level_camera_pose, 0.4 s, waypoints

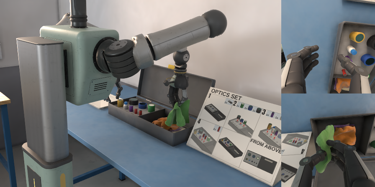R 192 469 1335, 0 100 0, -65 0 76, 0, tips 0 -6 143, 23 5 145, 0 12 147, -23 5 145. L -146 510 1532, 0 100 0, 75 0 67, 52, tips 0 36 145, 23 -34 147, 0 -34 147, -23 -34 147. Base. Camera 647, 1 30 95, 100 -2 0
R548617584500600500435500576000t500500500i500500500m500500500r500500500 L463628633500600500575500567052t500500500i500500500m500500500r500500500 B500500500

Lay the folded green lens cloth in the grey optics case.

R535636599507599490436512575000t500506497i500499500m500493497 L463628633500600500575501567052r500501500
